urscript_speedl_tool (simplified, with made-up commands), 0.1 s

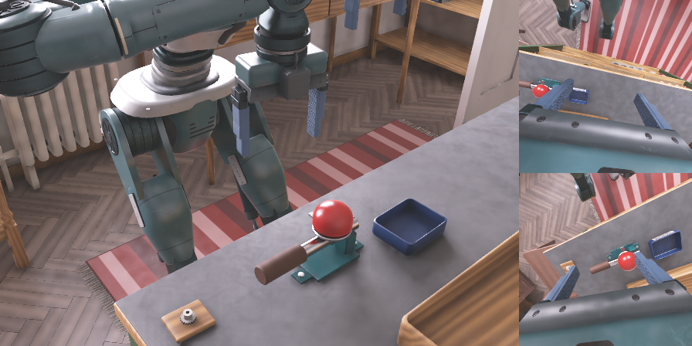R 29 381 641, 0 100 0, 89 0 46, 100. L 198 295 898, 0 100 0, 79 0 62, 110. Base. Camera 586, 0 57 82, 100 0 0

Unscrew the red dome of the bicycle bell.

right: speedl(in_tool([-0.064, 0.087, 0.081, 0.00, 0.03, 1.26]), a=5)
right: rq_move(83)
left: speedl(in_tool([0.000, 0.000, 0.000, 0.00, 0.00, 0.00]), a=5)
left: rq_move(0)
set_base([0.000, 0.000, 0.00])
